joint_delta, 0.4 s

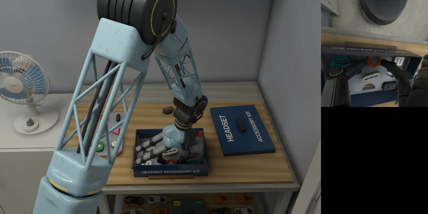R joints 49 33 4 120 14 36 -139, 456 -334 62, 3 23 -97, 13 96 23, 35, tips 0 -33 174, 30 126 155, 0 25 178, -30 126 156. Torso joints 534. Base. Camera -302 -151 943, 77 -15 -63, -22 -98 -3

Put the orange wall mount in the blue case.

R505500503499502502495485t500507505i500500500m500497499r500502498 B500500500
